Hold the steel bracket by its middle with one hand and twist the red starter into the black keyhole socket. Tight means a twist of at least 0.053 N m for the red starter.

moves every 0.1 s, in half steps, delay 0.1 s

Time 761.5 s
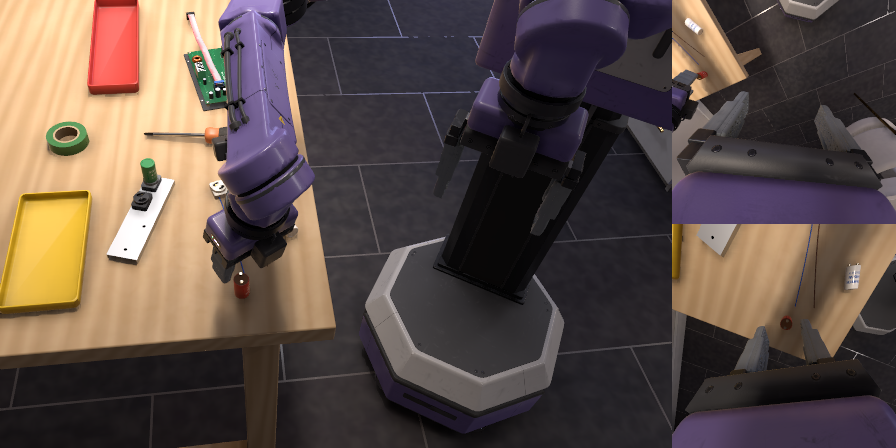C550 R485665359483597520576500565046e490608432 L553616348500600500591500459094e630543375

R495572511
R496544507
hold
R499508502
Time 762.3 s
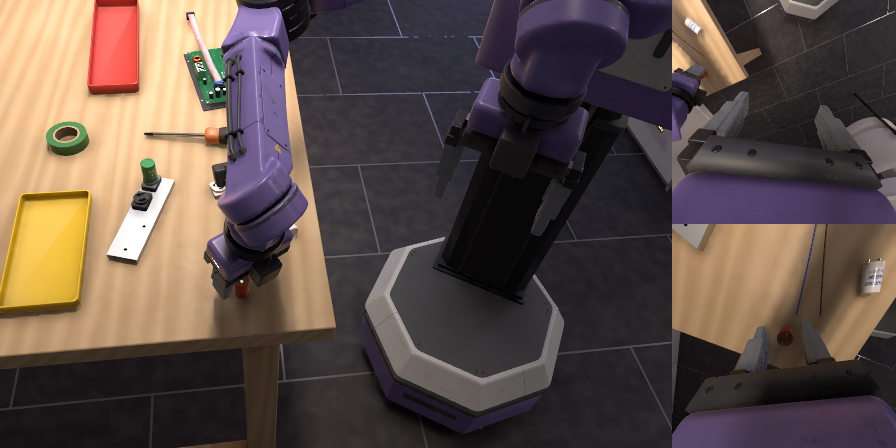C550 R485675361483597520576500565028e491613433 L553616348500600500591500459094e630543375

R502500501500500500472
hold
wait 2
R500472500 L478512504506486521460
R500444500501498498500 L456522508512470543460
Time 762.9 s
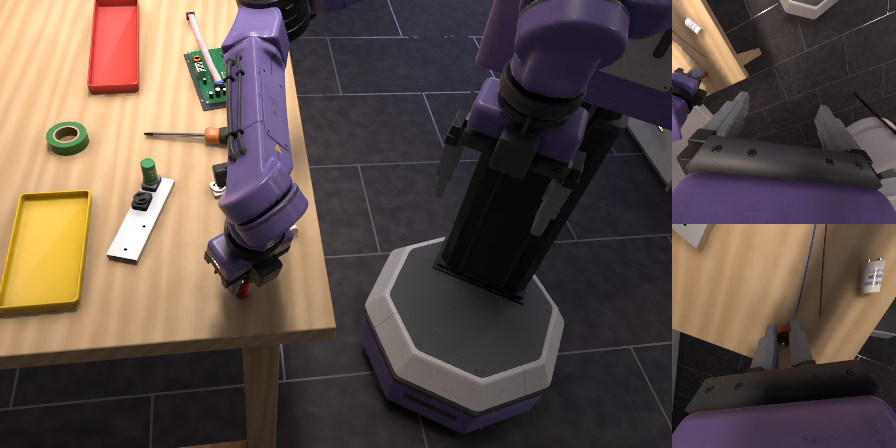C550 R485675361483597520576500565020e490613433 L552616348499600500591501460086e630543375

R501420498497494495500 L437532509518456561460
R504414501493488490500 L429534508519450570483
R506416500486476483500 L427532508525450572500
R508420500478466475500 L424530509529452573500
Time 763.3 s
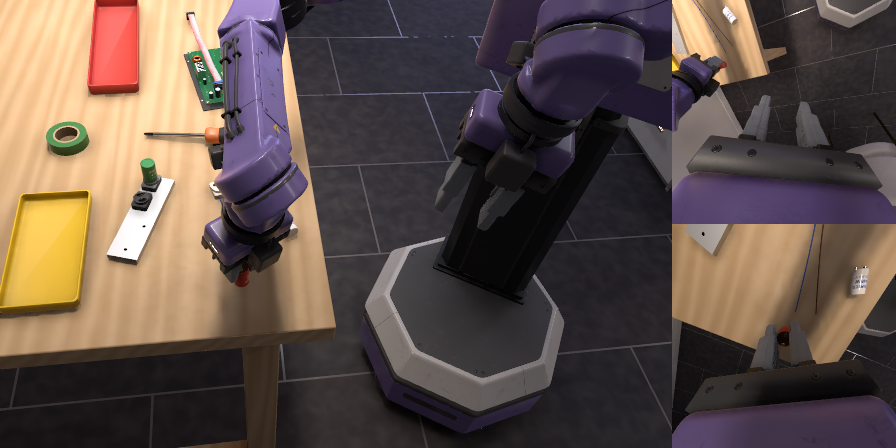C550 R485664361485597517574500568020e488608436 L544621349471596505593529480038e636541371

R508422500473456471500 L424530509535454573500
R509424498470454468500 L424528509539456572500
R511426499467452472500 L426528510543458573500
R511428499466452473500 L429526508546462572500
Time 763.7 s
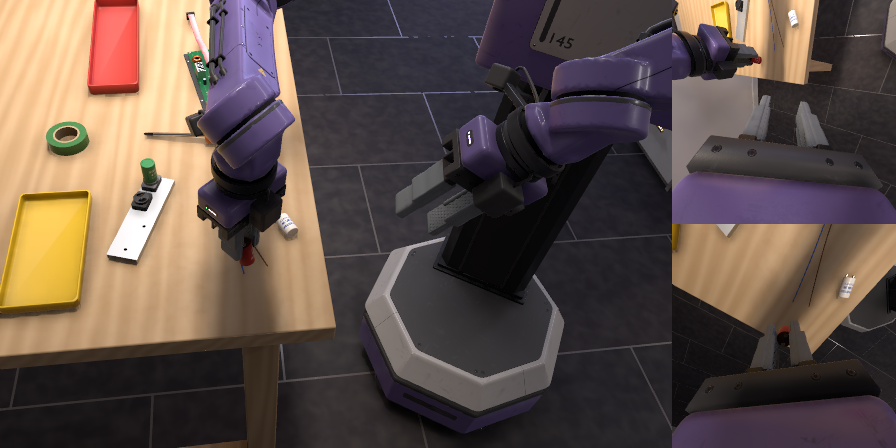C550 R486653361497600502557500582020e485605444 L532625351437577510578562508038e641547361

R511430499464452475500 L431524509550466571500
R510432501463452477500 L433522508553470570500
R511438499461452478500 L436522506555474568500
R511440499459454482500 L441520502554476566500
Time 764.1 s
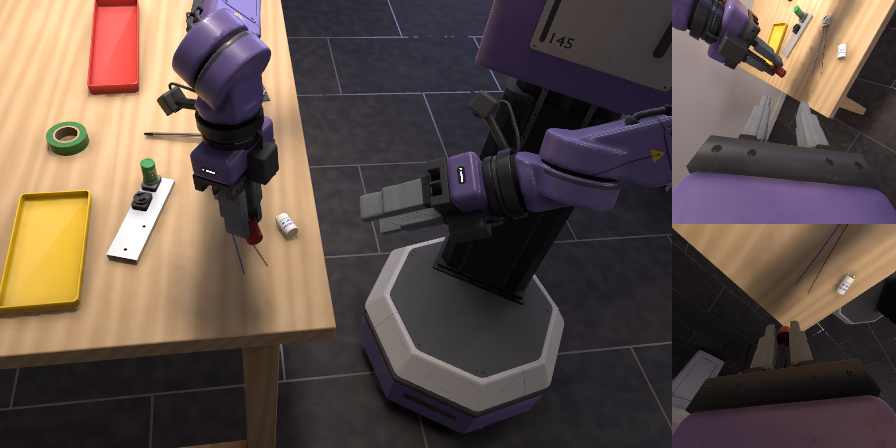C550 R488642360512598485536510593020e484604452 L521629354413547513548579537038e646573343

R510446501459458484500 L444520498554482564500
R510446501458460486500 L449518496554488564500
R510448503458460486500e498484551 L451518496556492564500
R508448500455460489500e498476549 L452520492558494565500
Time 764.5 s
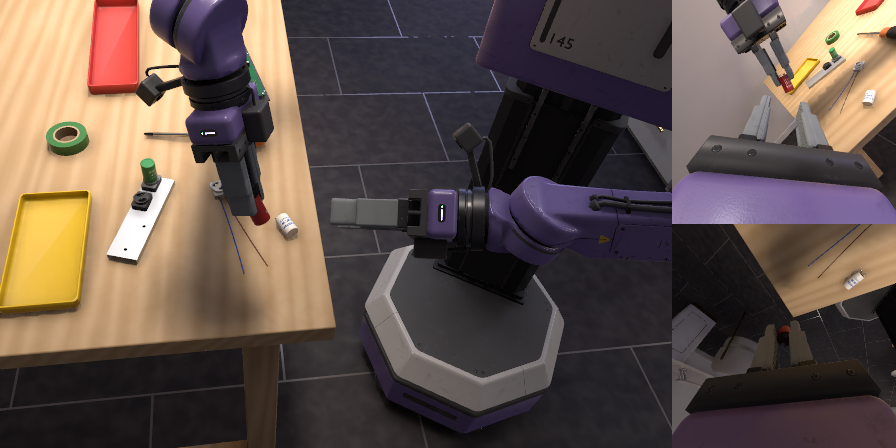C550 R489634360525592469516528595020e483603460 L512631356402513515519576562038e648617343

R508450500453460490500e499474552 L450518492552494557500
R508450500450462492500 L444506500542494543500
R508458502457468492500 L446496507527496529500
R506472502470478495500 L457490510
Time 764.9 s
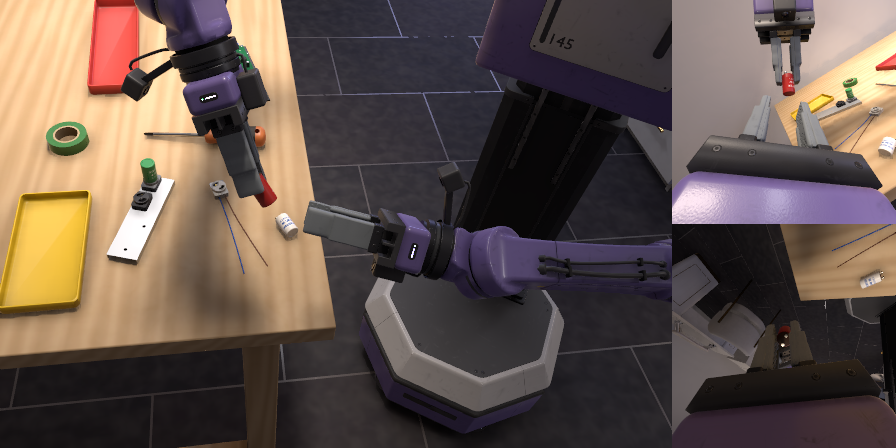C550 R491627360538581455499549587020e483600467 L504632355402482513499560580038e639643364

R504484501 L475490507506498508500
R502494501492494498500
hold
hold
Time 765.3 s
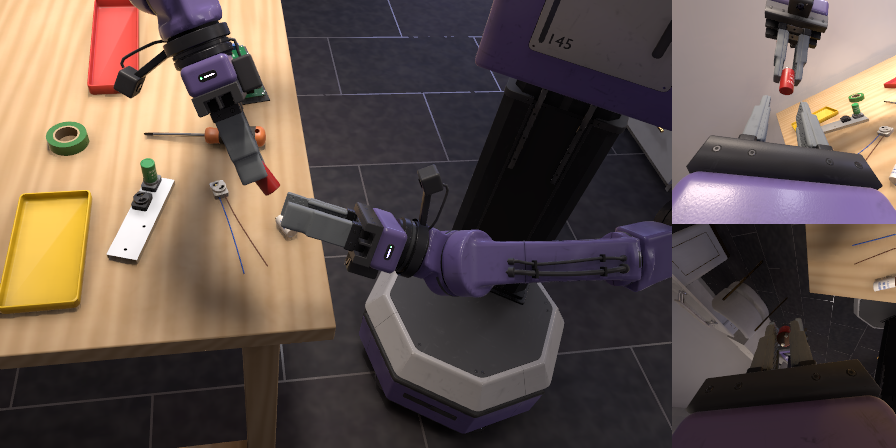C550 R491624361543575450493558581020e483599469 L499631356403477511496557582038e635644367

R500498500500500500500 L499500502
hold
hold
hold
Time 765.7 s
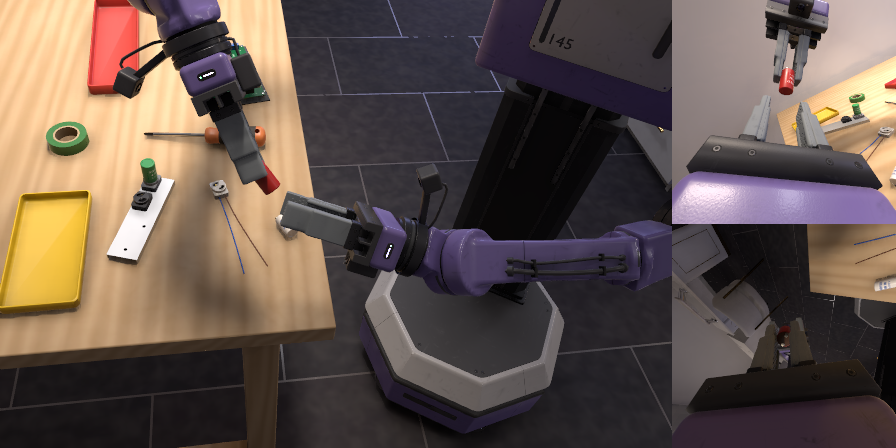C550 R491624361543575450494558581020e483599469 L499631356403477511496557582038e635644368

hold
hold
L486488506500498500500
L471478512498498501500
L464472515
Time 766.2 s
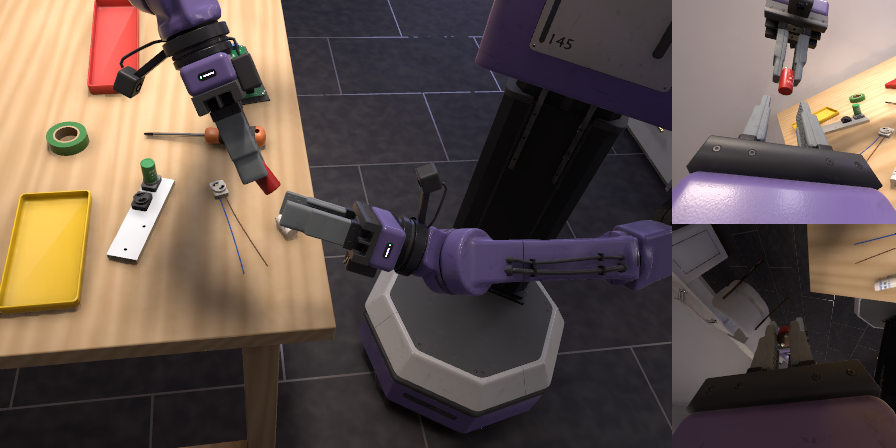C550 R491624361543575450493558581020e483599469 L498630357403476511495557582038e633643368

L468478511498498501500
L479484508
hold
hold
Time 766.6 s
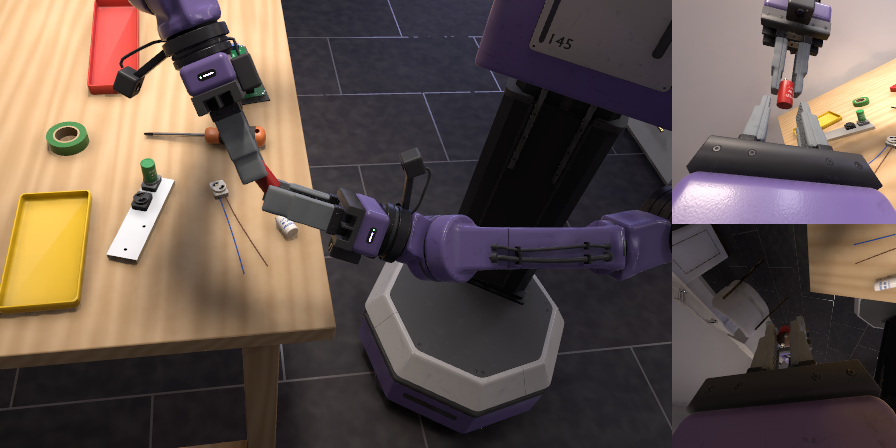C550 R491624361543575450493558581020e483599469 L494627359403476510494558581038e629642369

hold
hold
L500500500500500500462
hold
hold
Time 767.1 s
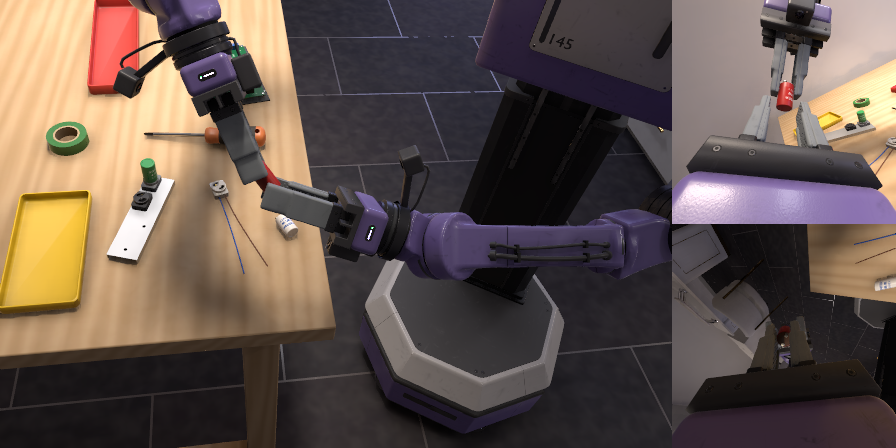C550 R491624361543575450493558581020e483599469 L493627359403476510494558581020e629641369

hold
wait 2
R500500500500500500520
hold
hold
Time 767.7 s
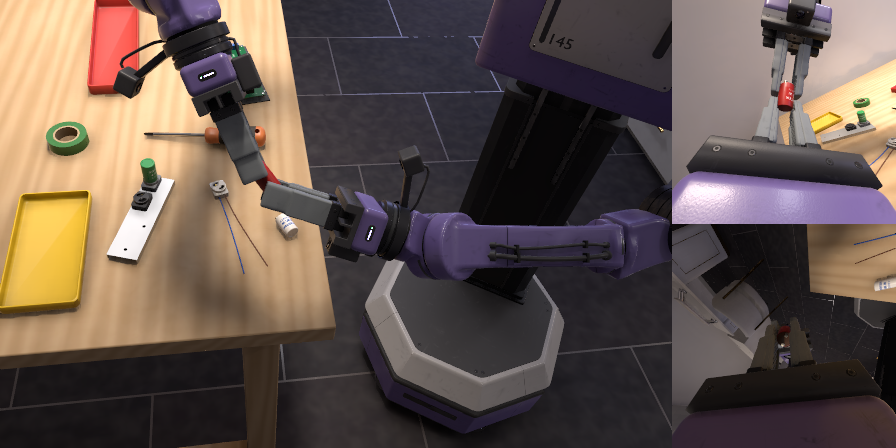C550 R491624361543575450493558581040e483599469 L493627359403476510494558581020e629641369

hold
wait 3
Le502494492
Le504488485
Le505482476
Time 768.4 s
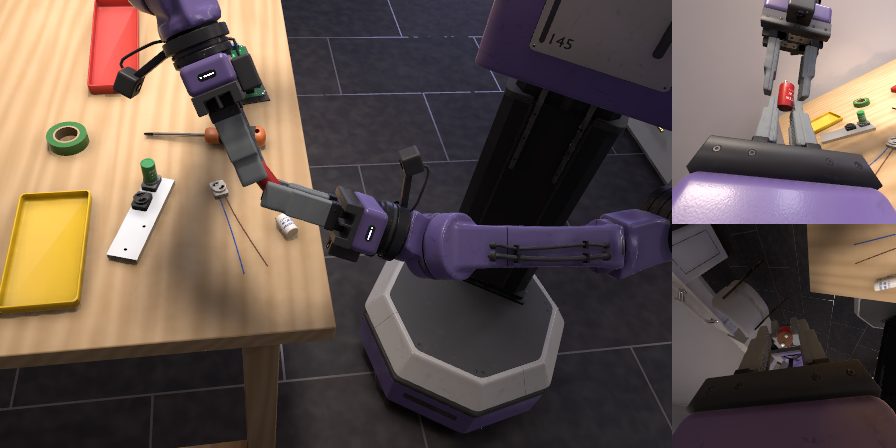C550 R491624361543575450493558581040e483599469 L493627359403476510494558581020e629641369

Le506478473
Le504476472
Le505476474
Le503474474
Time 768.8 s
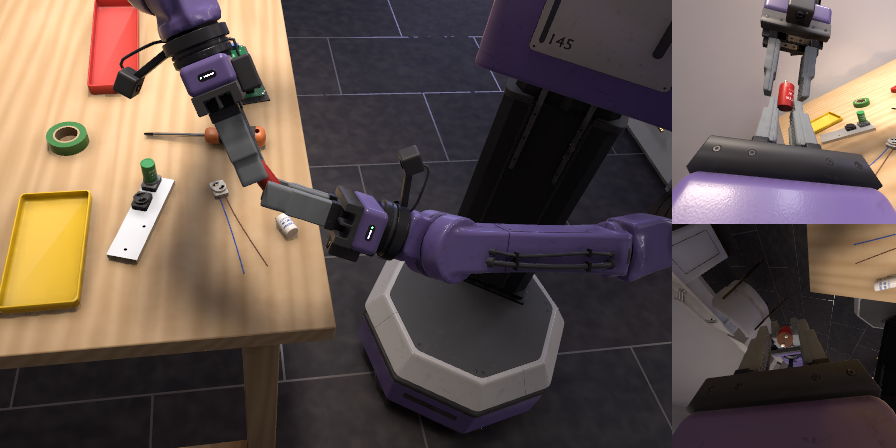C550 R491624361543575450493558581040e483599469 L493627359403476510494558581020e630638365

Le503472474
R499498502500500500526 L502502499e503472474
R488488511 L517514490493498496500e520484473
R473476521501498502500 L534528483486494492500e539498472
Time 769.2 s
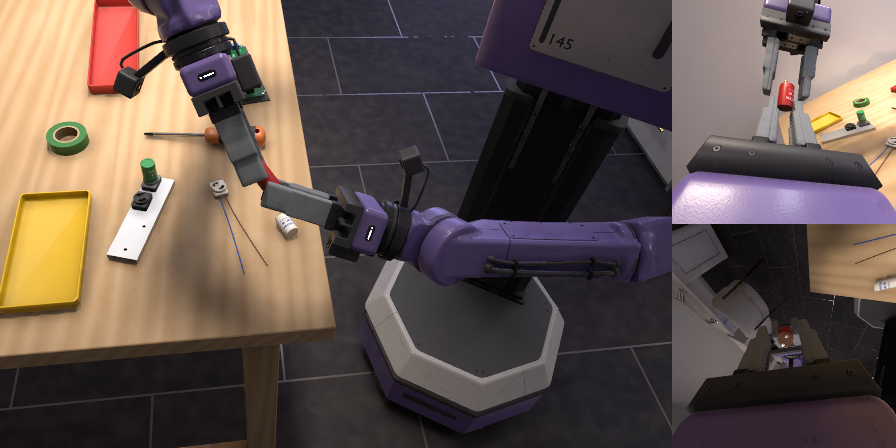C550 R490623361543575450493558581066e483599469 L494628358403477510494559581020e630634361

R461484528505486510500 L540532483468488482500
R453502532511474518500 L538528490452484473500
R449524531518464524500 L530518496437482467500
R445536530521458527500 L525514499430480463500
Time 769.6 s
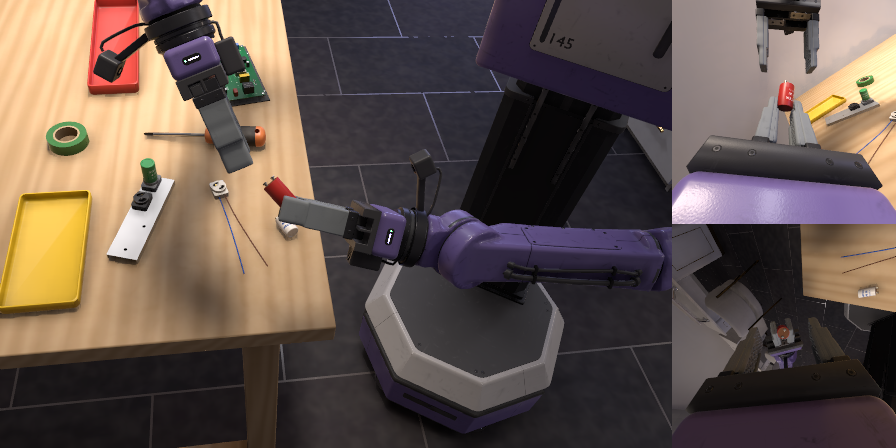C550 R484623365542580457482554582066e483598468 L499632357401489507496574567020e638635357

R445544530523456528500 L525512499426482462500
R445548530523454528500 L525508499426484460500
R445550530524454526500 L527508500427490458500
R444552529524452524500 L527508502427494456500
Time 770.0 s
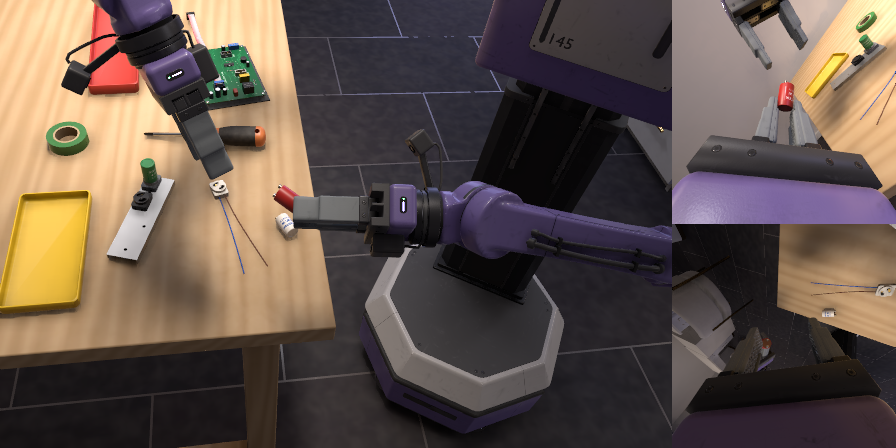C550 R476629370538589476456540580066e483598460 L503633357401510498509593535020e641631353

R443552531525452522500 L529510500426496453500
R443554531523452521500 L530510498427498452500
R443556531524450519500 L530510498429504450500
R443558531525450516500 L531508501432508449500
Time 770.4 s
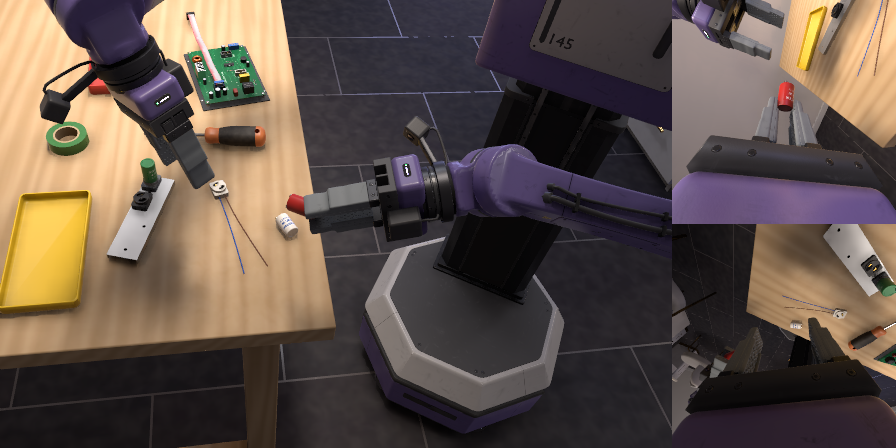C550 R468638374531595496433525570066e483596453 L507635357406531489531595498020e641614345

R443558531527450514500 L531510501435514446500
R442558529528450512500 L534510499435516444500
R442560529528450510500 L534510499438518442500
R441562531529450508500 L534508497438520442500e463362533
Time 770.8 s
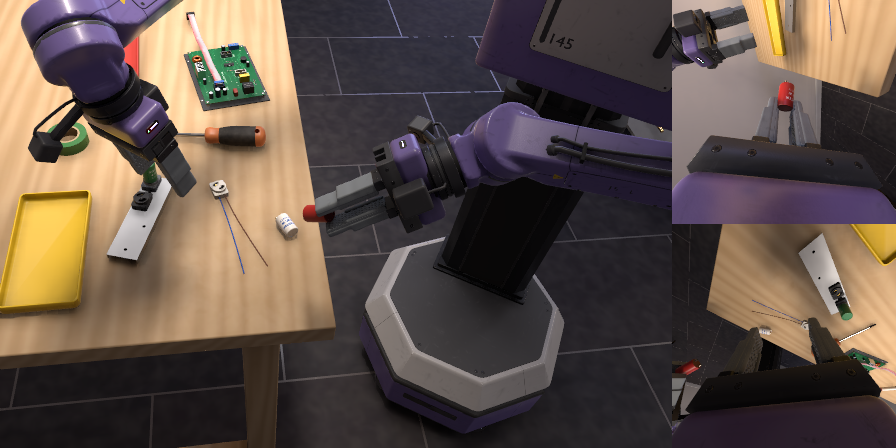C550 R459647379524596516416512553066e484595444 L512636357416551482554577465020e637591344

R441564531529450506500 L534506499442524441500e463380541
R443566531532452505500 L533506501445528440500e466396546
R444566529530454505500 L535506502449532437500e465410550
R448568527528456504500 L534506504452536436500e465426550
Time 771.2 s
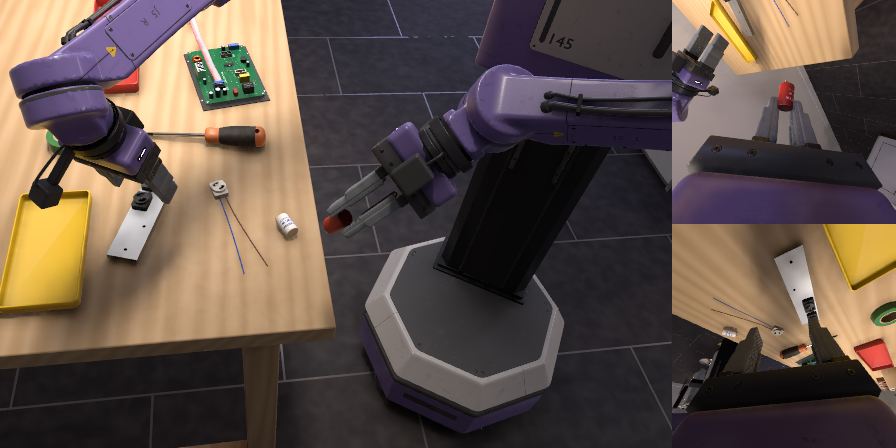C550 R450656383515592536405503532066e488596433 L517637357431568474566543439020e631574350

R461568520520466502500 L534504504456536437500e468446545
R476566512 L532504503459536440500
R490552505 L526504503468528453500
R496534501 L518502503480518469500
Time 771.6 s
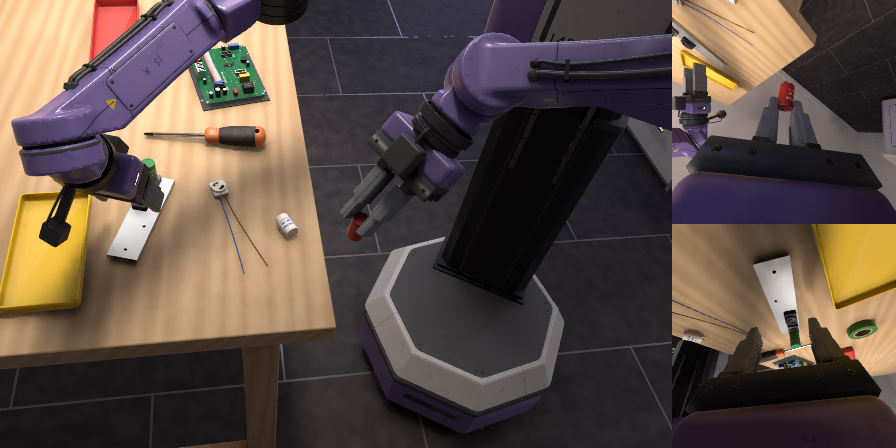C550 R445666386509588546402501518066e493601424 L521638358449580469561508421020e627566357

hold
R500506500 L504498501495504494500
hold
hold
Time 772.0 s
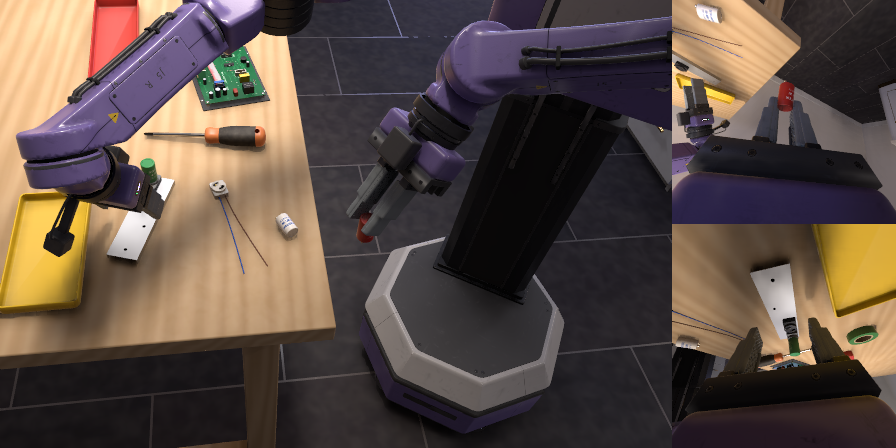C550 R445668386509588546402501517066e493602424 L523638358453582467558500419020e625565358

hold
R503530511501498502500
R505556518
R505568520
R504560514500498500500
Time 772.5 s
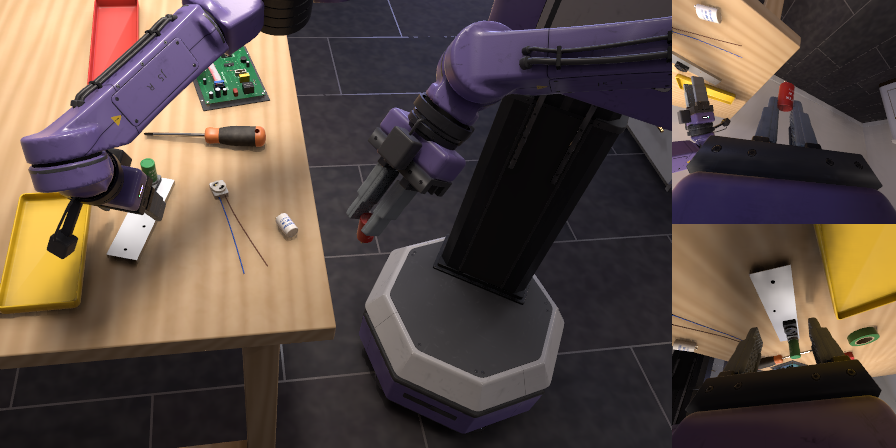C550 R445672387507588547401500517066e492605426 L523638358453582467558500419020e625565358

R502538507
hold
hold
hold
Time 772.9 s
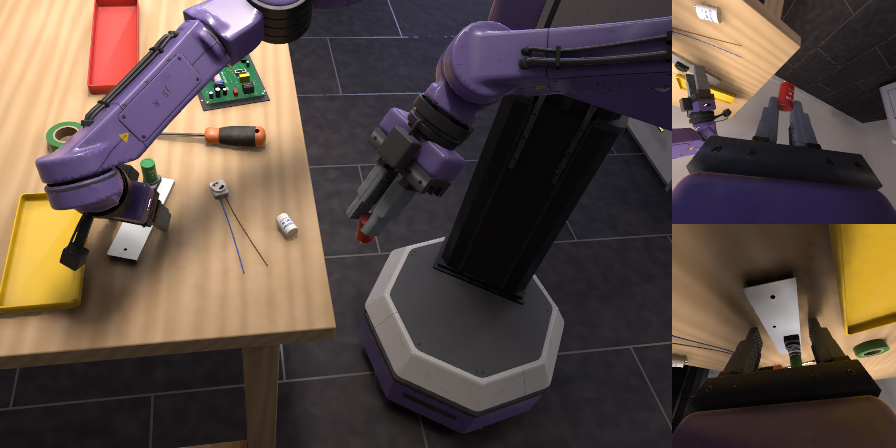C550 R446679388507588547401500516066e493607426 L522638358453582467558500419020e625565358

hold
R500500500500500500460
R500500500500500500460
R500500500500500500460
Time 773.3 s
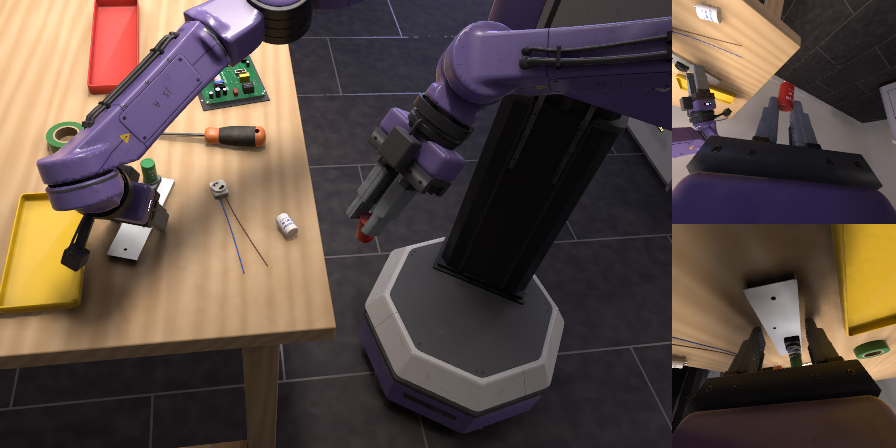C550 R446679388507588546401500516043e493607426 L522638358453582467558500419020e625565358

R500500500500500500490
R500500500500500500490
R500500500500500500490
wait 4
R502472501
R507448496500504500500
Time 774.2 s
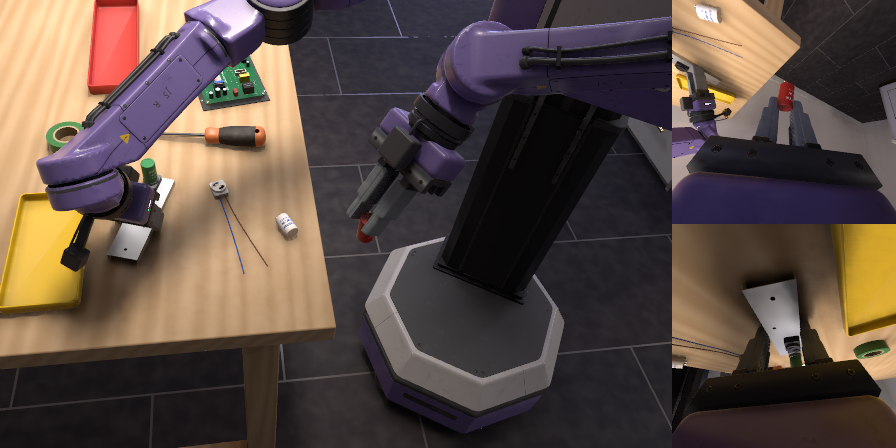C550 R446679388507588547401500516043e493607426 L522638358453582467558500419020e625565358

R535436479500520500500
R570440460500542500500
R606456437500562500500
R628466425501576498500
